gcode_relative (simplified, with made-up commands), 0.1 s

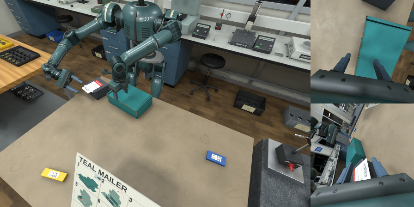R 545 -228 113, 8 94 -33, 64 -31 -70, 56. L 546 58 130, -4 -7 -100, -95 32 1, 68. Base. Camera 1072 399 719, -65 -17 -74, -29 96 3

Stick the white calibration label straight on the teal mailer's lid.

T1 G91 G1 X-3.7 Y2.1 Z-7.9 A-0.1 B0.1 C0.1 S32.2
